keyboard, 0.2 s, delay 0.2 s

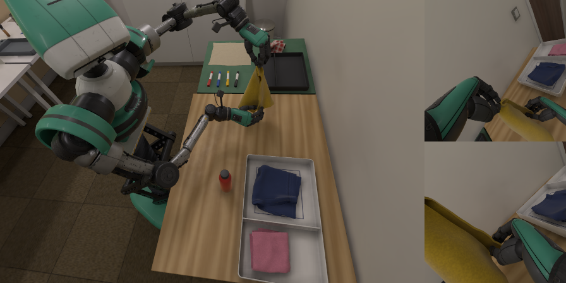R 137 712 656, 77 24 59, 61 0 -79, 1, tips 15 41 122, 21 56 125, 4 58 124, -13 54 122, -27 56 110. L 121 507 696, 15 98 -11, -78 19 60, 0, tips 15 -43 123, 21 -57 125, 3 -56 125, -13 -51 121, -28 -53 109. Base. Camera 876, -8 82 57, 99 10 0

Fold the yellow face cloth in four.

R> x1 middle 0 -1 0 ring 0 -1 0 little 0 -2 0
